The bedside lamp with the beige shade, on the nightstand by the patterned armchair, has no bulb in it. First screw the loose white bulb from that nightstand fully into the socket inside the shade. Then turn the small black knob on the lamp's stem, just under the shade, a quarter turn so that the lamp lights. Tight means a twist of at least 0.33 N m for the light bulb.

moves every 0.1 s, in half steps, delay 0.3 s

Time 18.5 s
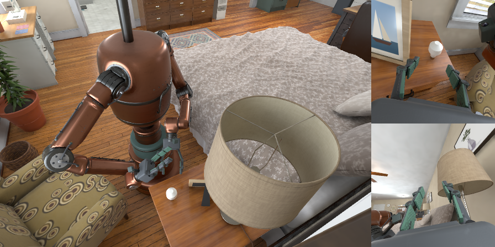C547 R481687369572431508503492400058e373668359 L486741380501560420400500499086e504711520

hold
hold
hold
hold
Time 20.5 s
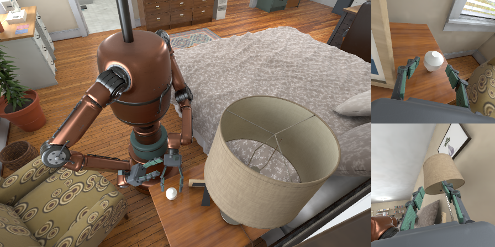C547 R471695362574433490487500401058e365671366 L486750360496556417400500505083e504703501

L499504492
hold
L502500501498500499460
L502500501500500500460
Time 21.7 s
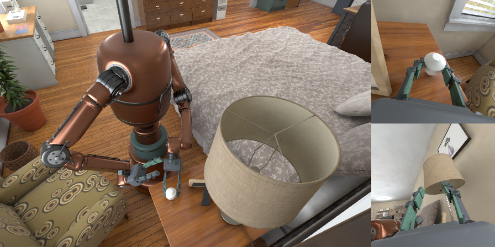C547 R471695362574433490487500401058e365671366 L485753356496555417400500505055e502700496

L500494500
L499480502500502500500
L498458506497502500500
L497428516496504502500
L498404527495504503500
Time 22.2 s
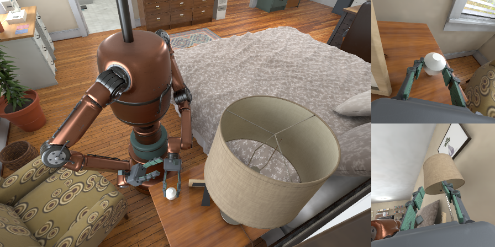C547 R471695362574433490487500401058e365671366 L486753356496556417400500505054e502700496

L504384535494506500500
L515374540496506499500
L528370538497506497500
L538370533500506497500
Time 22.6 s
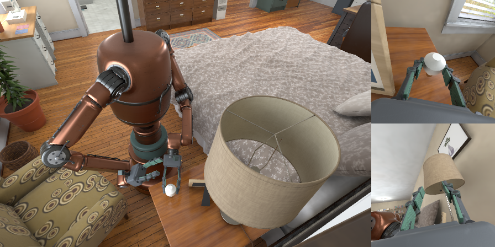C547 R471695362574433490487500401058e365671366 L485740358494554416400499507054e506702501

L544370525500506497500
L546368517501508496500
L540366509500508497500
L531364498500508497500
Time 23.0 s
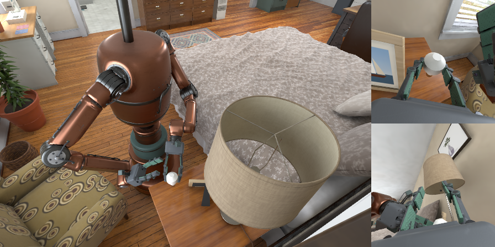C547 R471695362574433490487500401058e365671366 L489722364492553415400501510054e513699505

L508364488501506498500
L486368480501506498500
L458380479503504500500
L442398481503504500500
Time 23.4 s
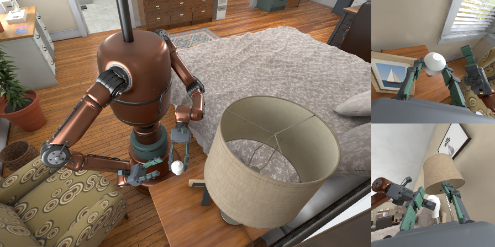C547 R471695362574433490487500401058e365671366 L496700366489553416401503514054e524690503

L440424487
L448448492501500498500
L467472498
hold
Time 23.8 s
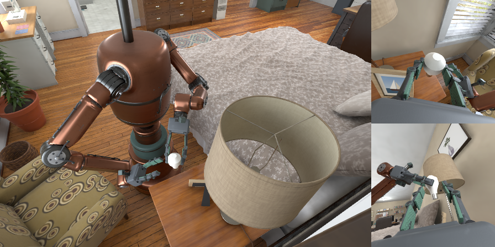C547 R471696362574433490487500401058e365671366 L491679363487555417402503517054e526679493

hold
hold
R514488499
R527474497
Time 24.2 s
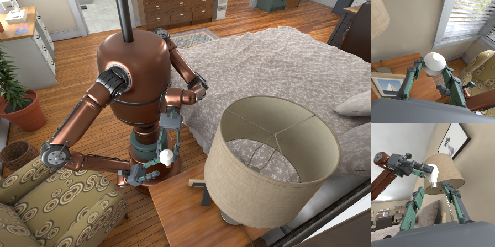C547 R471696362574433490487500401058e365671366 L484673362488555418402503517054e525675488

R542462494
R545458494
R544460496
R538464496
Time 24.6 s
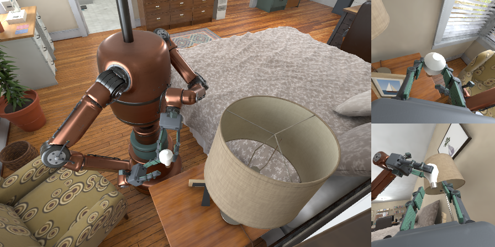C547 R473694362574433490487500401057e366671366 L484673362488555418402503517054e525675488

R532470496
R528474498500500500500
R518480497
hold
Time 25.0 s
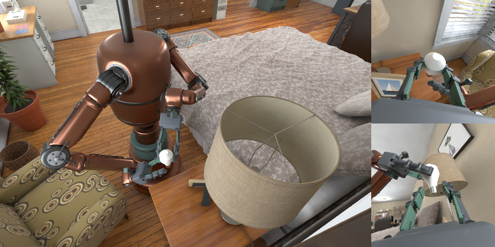C547 R480687361573433490487500401058e368669363 L484673362488555418402503517054e525675488

hold
R502500501500500500467
hold
hold
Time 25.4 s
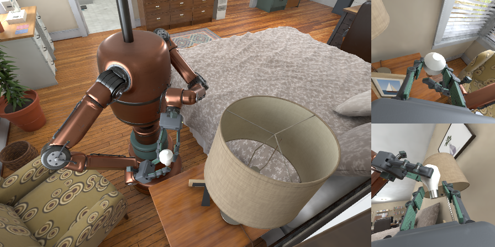C547 R484684360573433490487500401058e369669362 L485673362487555418402503517054e525675488

R499500502
hold
hold
hold
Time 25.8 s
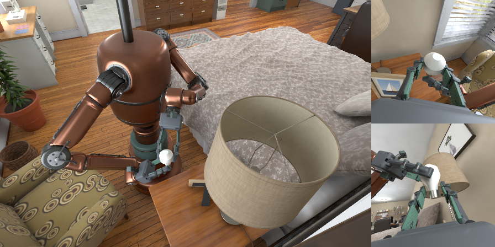C547 R484684360573433490487500401044e369669362 L485673362488555418402503517054e525675488

hold
hold
hold
hold
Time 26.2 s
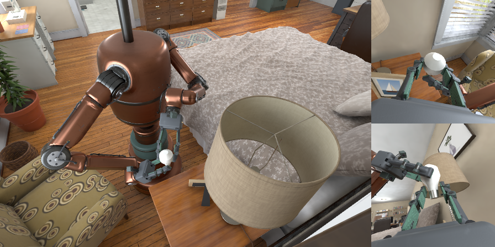C547 R484684360573433490487500401043e369669362 L484673362487555418402503517054e525675488

hold
L502498501500500500523
hold
R497500500
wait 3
L501494508
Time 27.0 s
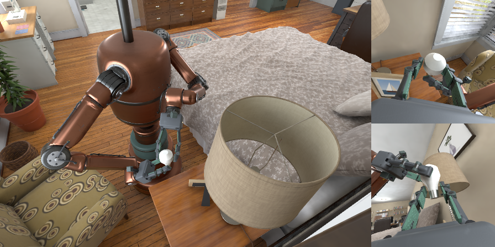C547 R484684360573433490487500401043e369669362 L485672362488555418401503517066e525674488

L503484524
L507466549
R500498503 L512450574
R509498508500504500500 L527434569503494503500
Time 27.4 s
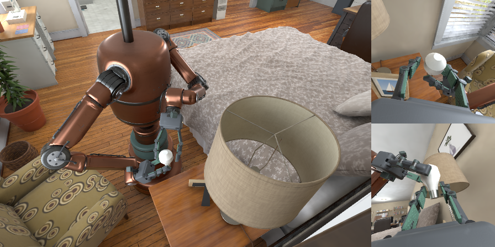C547 R484684360573433490487500401043e369669362 L485672362488555418402503517078e525674488

R522500514502510504500 L552420538508482507500
R544504520503518508500e507530514 L569406500514470512500
R568510522507526514500 L574394477515462513500
R589516523510534516500 L565384472514458515460
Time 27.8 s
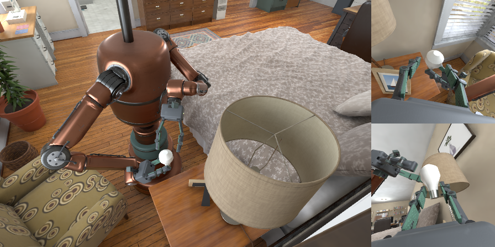C547 R484684360573433490486500401043e369669362 L487665372488555417401503516078e530674493

R606524521510538519500 L556376475511456515460
R616530514511542521500e556612557 L551370478508456515460e501364448
R622534503510542522500e576614559 L544368480507456514500e496358454
R626532496513542522500e595612562 L543366482505456512500e490354460
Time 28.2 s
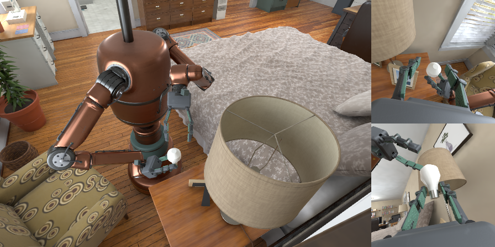C547 R494686363575437478473502404043e371677366 L498649370499561421400495498078e532659485

R628528490513542522500e609608564 L539366483504456514500e487348470
R627514489514542520500e623598566 L540366485502456513460e479348476
R622500488514544520500e636586566 L544366486501456511500e466352478
R614478494513542519500 L549370487499456513500
